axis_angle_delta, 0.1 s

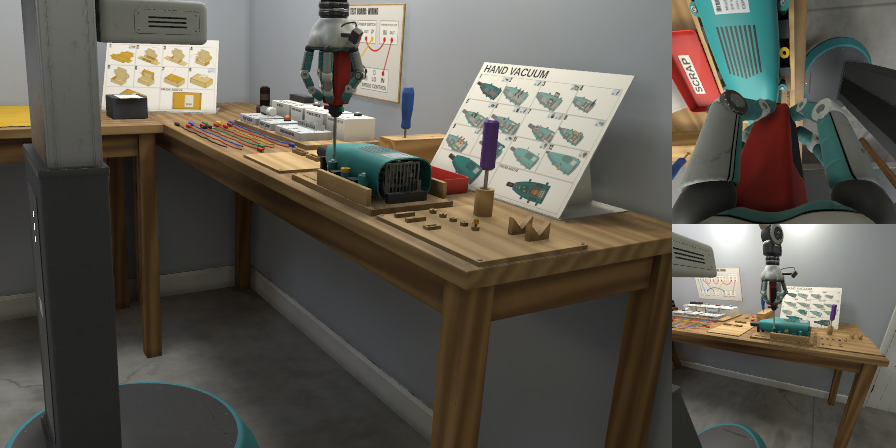R 394 -195 1050, 2 0 -100, -55 84 -1, 38, tips 0 -30 145, 20 -6 145, 10 22 145, -21 16 145, -30 -15 146. Base. Camera -278 -1449 1179, 47 84 -27, 88 -47 4

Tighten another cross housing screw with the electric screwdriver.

position: -0.1 0.0 0.4; rotation: 0.10 0.46 0.88 0.2; gripper: 2.2; thumb: -0.2 4.4 -3.3; index: -4.4 0.4 -3.9; middle: -2.1 -3.3 -3.1; ring: 3.0 -3.8 -4.4; little: 5.5 1.9 -5.4
base: 0.0 0.0 0.0
